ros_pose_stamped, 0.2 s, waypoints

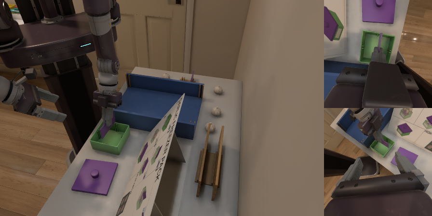R 354 -104 245, -4 68 -73, 100 1 -4, 94. L 364 41 109, 27 -28 -92, -73 -69 0, 2. Base. Camera 1029 -83 751, -65 36 -67, 49 87 -2
right_pose: {position: {x: 0.3544, y: -0.1038, z: 0.2446}, orientation: {x: -0.659, y: -0.657, z: -0.243, w: 0.274}}
right_gripper: {position: 0.0940}
left_pose: {position: {x: 0.3637, y: 0.0411, z: 0.1094}, orientation: {x: 0.900, y: -0.388, z: 0.183, w: 0.076}}
left_gripper: {position: 0.0021}
base: {forward: 0.0000, left: 0.0000, turn_left: 0.000}

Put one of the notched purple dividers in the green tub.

right_pose: {position: {x: 0.3546, y: -0.1038, z: 0.2446}, orientation: {x: -0.659, y: -0.657, z: -0.243, w: 0.274}}
left_pose: {position: {x: 0.3636, y: 0.0418, z: 0.1006}, orientation: {x: 0.899, y: -0.390, z: 0.184, w: 0.076}}
left_gripper: {position: 0.0000}
base: {forward: 0.0001, left: 0.0002, turn_left: 0.000}
